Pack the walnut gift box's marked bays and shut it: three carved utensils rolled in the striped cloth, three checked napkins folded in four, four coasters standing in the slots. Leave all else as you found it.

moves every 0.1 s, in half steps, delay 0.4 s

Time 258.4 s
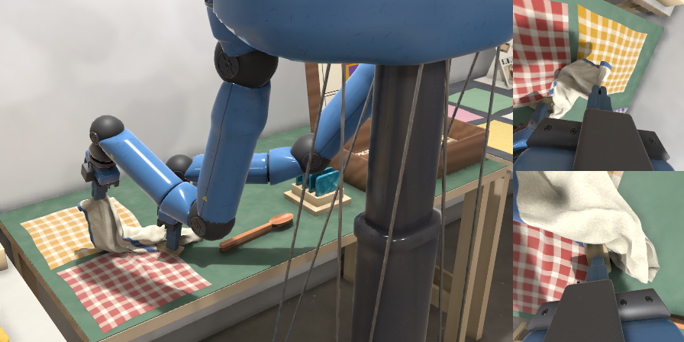C526 R447720598484598508544500590000e535650587 L403683599473588538449453572002e479663534

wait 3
L499500502502500501500
L496502507
L492504512501500503500
L488504517501500503500
L483504522504500501500
L482506524504500501500
L482508524503500503500
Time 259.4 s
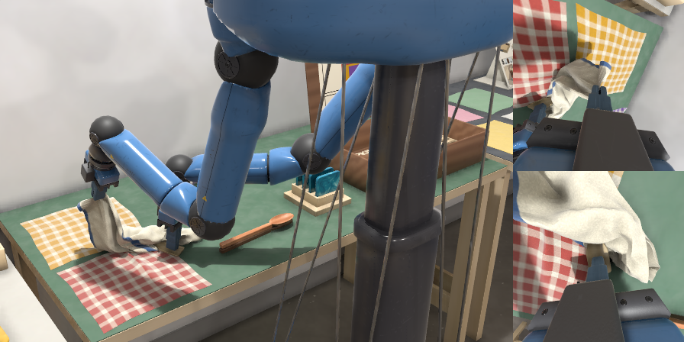C526 R447720597484598508544500590000e535650587 L403683600473588539449453572002e479663535

L482508526503500503500
L482506526503500503500
L482506526503500503500
L482506526505500504500
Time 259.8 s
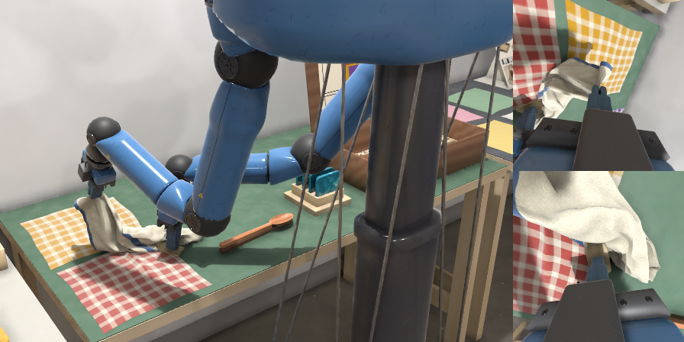C526 R447720597484598508544500590000e535650587 L399684605471587540450451571002e477662537

L482506524
L482506524504500501500
L480506523504500501500
L480506523503500503500
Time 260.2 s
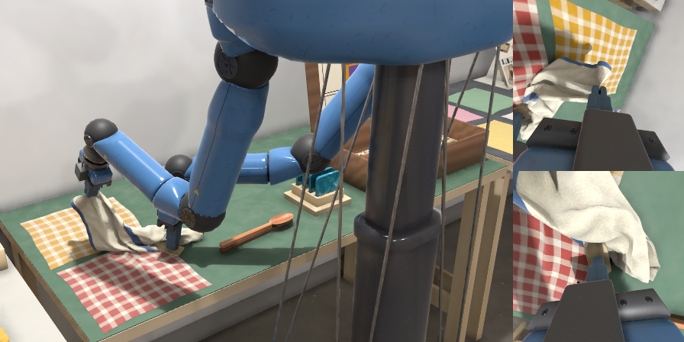C526 R447720597484598508544500590000e535650587 L395686611470585542451448570002e474660539

L480506523503500503500
L478504523503500503500
L477502520503500503500
L475500520503500503500
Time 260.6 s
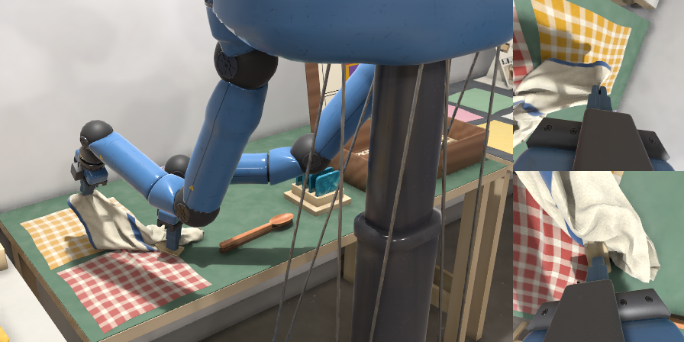C526 R447720597484598508544500590000e535650587 L391687616469584545452445568002e471659542

L475500520506498502500
L474500517506498502500
L472498516503500503500
L472498516503500503500
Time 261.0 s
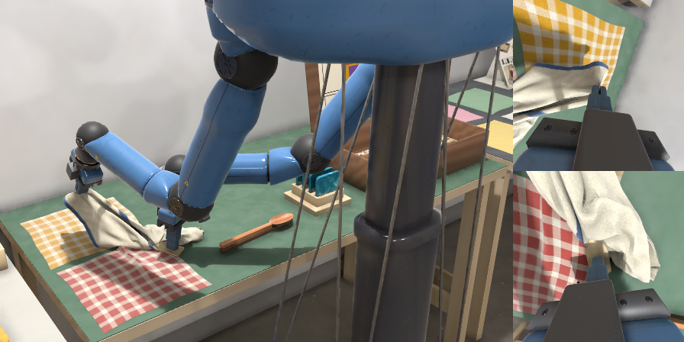C526 R447720597484598508544500590000e535650587 L386689621467582547453443567002e468657545

L471498518505500504500
L471498518
L469496518505500506500
L474500515
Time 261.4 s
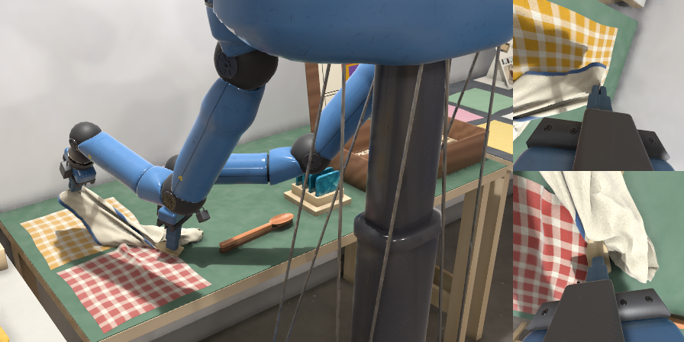C526 R447720598484598508544500590000e535650587 L381689625466580549453441566002e464655548

L476498516503500503500
L477498514
L479500512504498501500
L487500509
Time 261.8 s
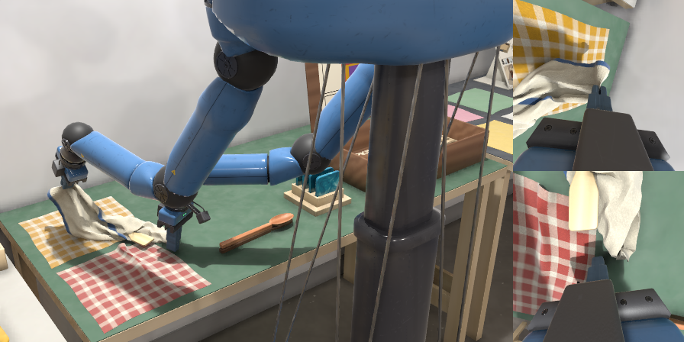C526 R447721597484598508544500590000e535650587 L374689629464578551455438564002e459652550

L492498506501500503500
hold
hold
hold
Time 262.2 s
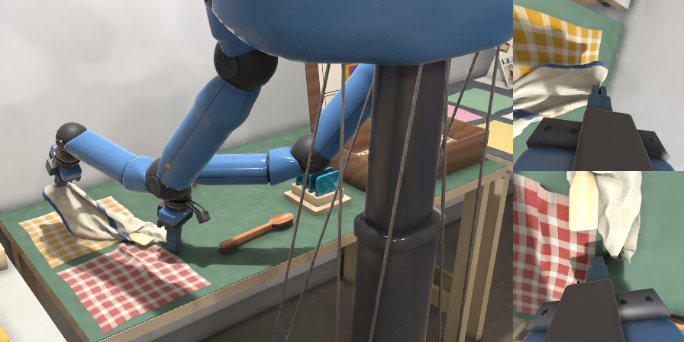C526 R447720597484598508544500590000e535650587 L370689632463577552455436562002e456648553

hold
L500500500
R500498500500500500514
R500494500500500500508
R500488500500500500525
R502476501
R499462502500500500527
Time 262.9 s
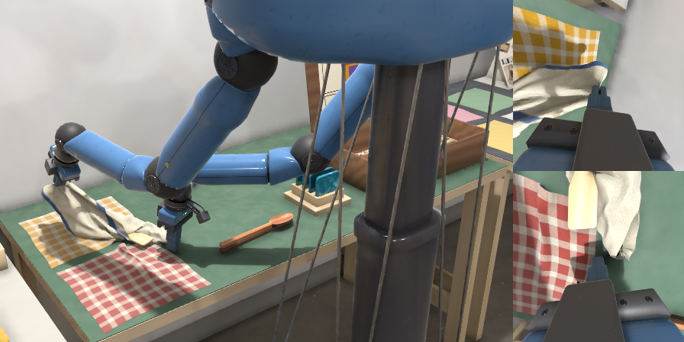C526 R447720597484598508544500590000e535650587 L369689632462576553456435562002e455648553

R492454504499504504500
R487450509498508506540
R483450514498512508500
R479448514498514508522
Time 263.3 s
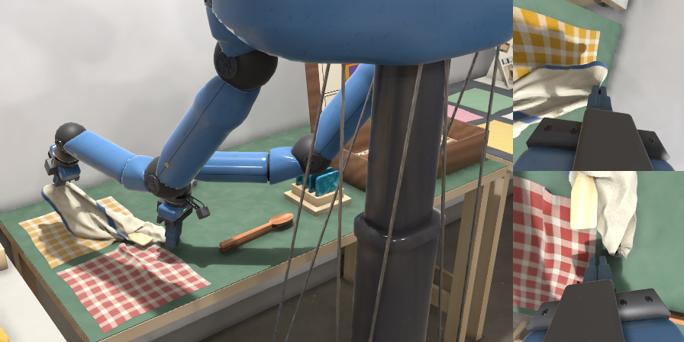C526 R447716598484598508544500590008e536650587 L369689632462576553456435562002e455648553

R479454512498512508500
R482460511498510508503
R489472509499508504500
R494482506499504502500
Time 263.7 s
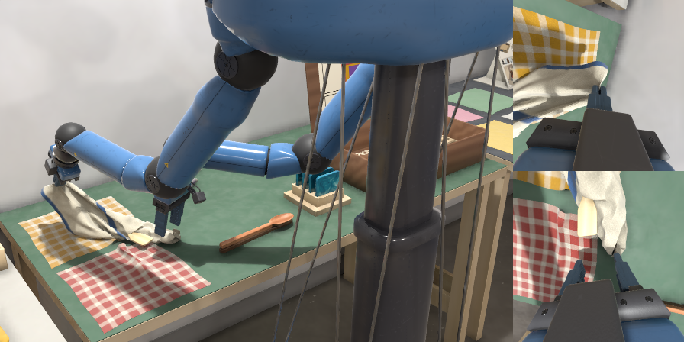C526 R444705600480598507550504587063e536650588 L369689632462576553456435562002e455648553

R497492503499502502500
hold
hold
R510498503502498501500 L504494499
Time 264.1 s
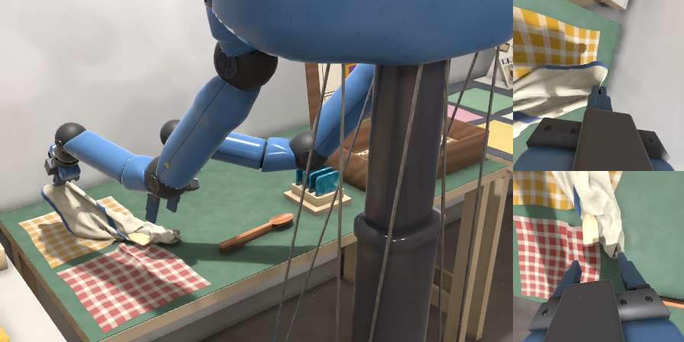C526 R441698602477597508555507583069e534649589 L369689632462576553456435562002e455648553

R519496508502496501500 L508488500
R535496515500492500500 L515480500502500501500
R553494525503486499500 L520472498504500501500
R566492531503484499500 L526464498503500503500
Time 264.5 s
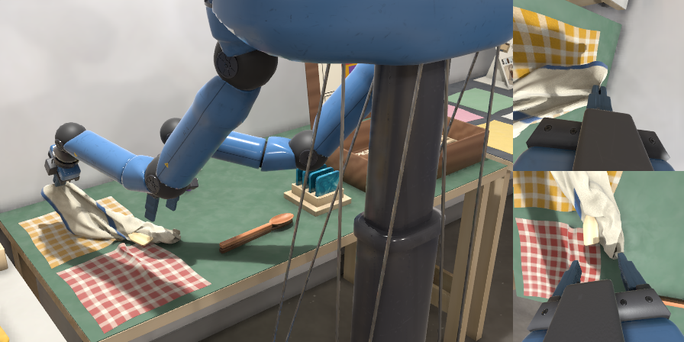C526 R441697602476597508556507583069e534649589 L369688632462576553456435562002e455648553

R572490533502482501500 L530460499503500503500
R575492534502482501500 L530460499505500504500
R575492536503482499500 L530462497505500504500
R572494537504480499500 L529462494
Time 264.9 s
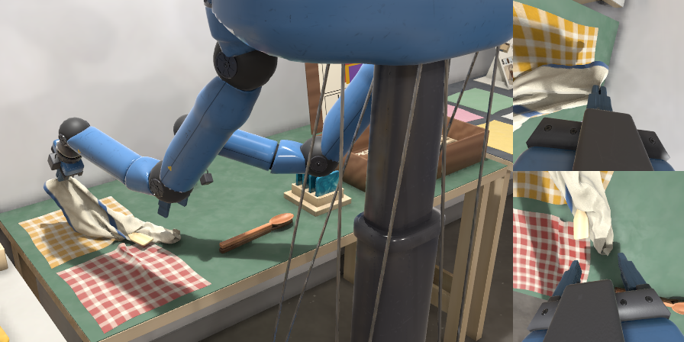C526 R450696607475597507549506587069e541653590 L372684632462575554456434561002e457650552

R571498541504480499500 L529462494504500501500
R567502546503478499500 L533462495506500502500
R564506549502476501497 L535466494503502503500
R564508551502474501500 L536466492503502503500
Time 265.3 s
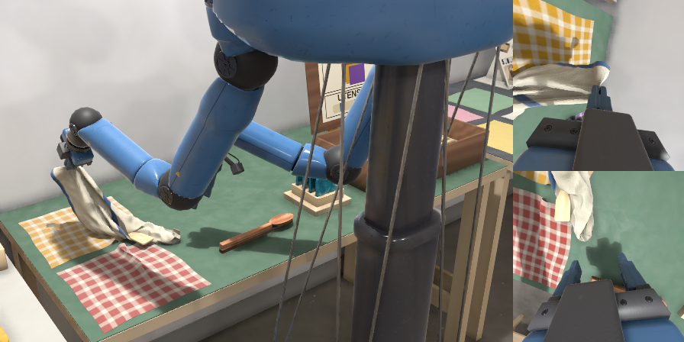C526 R466694614474596505536505593069e554659591 L379675631460572556458431559002e462653550

R565508554503474499500 L535466490
R563508553503476499500 L535466490504500501500
R562508550504476501500 L534468492503500503500
R557506545504478501500 L536468492503500503500
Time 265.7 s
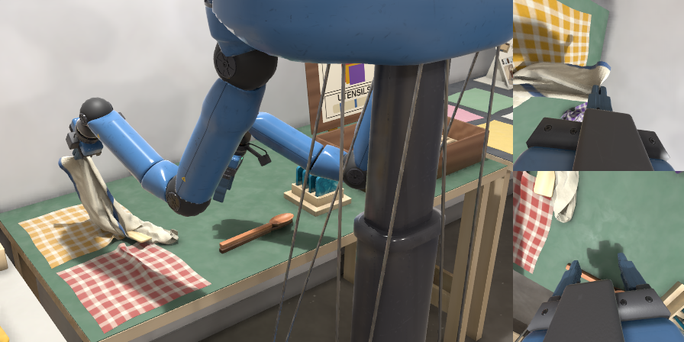C526 R481695624473596502519503598069e565663592 L386667630459570558460429557002e466656548

R549504538502480501500 L538468491
R535504528501486498500 L538470491504500501500
R520504517501492498500 L538472493
R508502509502498501497 L538474493501500503500
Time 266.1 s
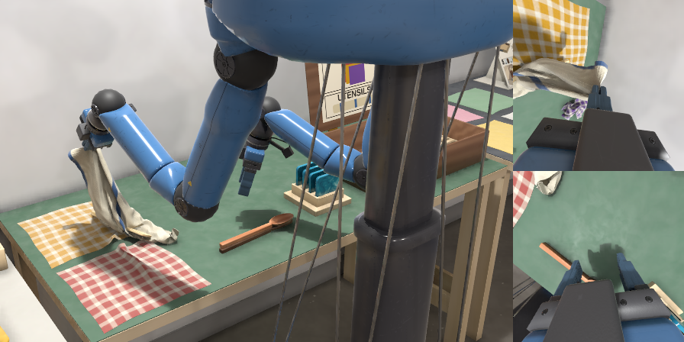C526 R495696636472596499500501600066e573664592 L394660628457568560461427556002e471658546

R501500503502500501500 L540472493501500503500
L542474494502500501500
L542476494502500501500
L542476494502500501500
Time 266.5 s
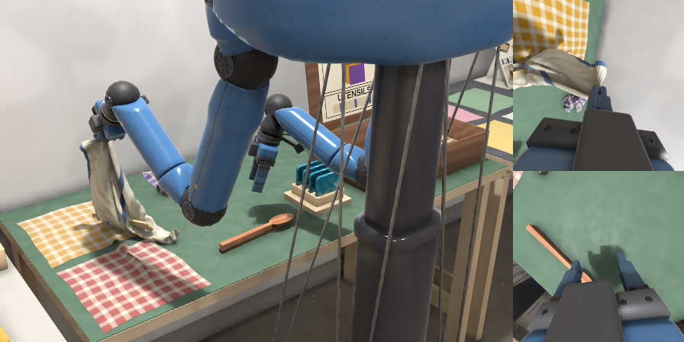C526 R502697641472596497490501600066e575665593 L403653626457566561462425554002e475660544

L542478498502500501500
L541482502502500501500
L544486507
L544490514
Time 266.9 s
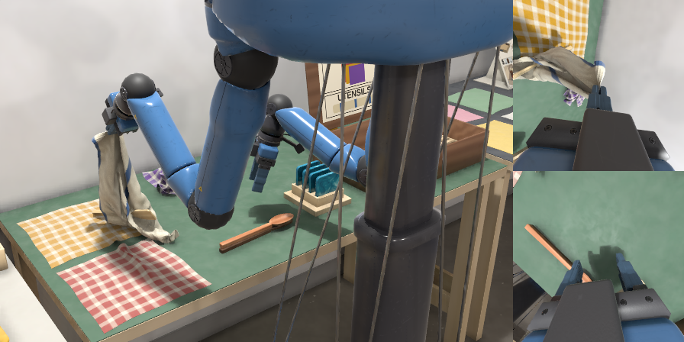C526 R502697641472596497490500600063e576665593 L412647624456565562462424553002e478661543

L542494519
L542498521
L543500524
L543500524
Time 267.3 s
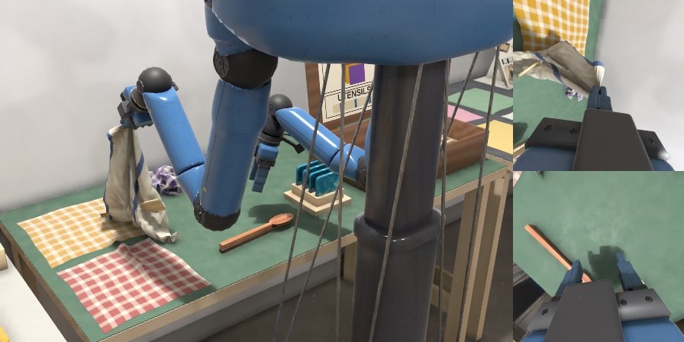C526 R502697641472596497490500600063e576665593 L421644625456564563463423552002e482662542

L543500524
L543498524
L543498524
L543498524
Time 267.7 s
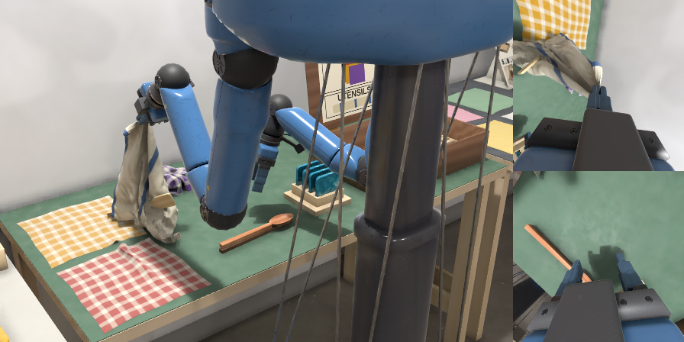C526 R502697641472596497490500600063e576665593 L431644630456564562463423552002e485662544

L542500526
L542500526
L543498524
L543498524
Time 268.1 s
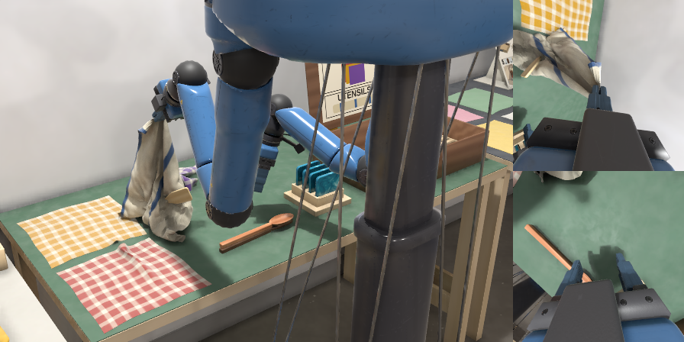C526 R502697641472596497490500600063e576665593 L440644635456564562463423552002e488662546

L543500524
L540500521
L532500518
L523498513
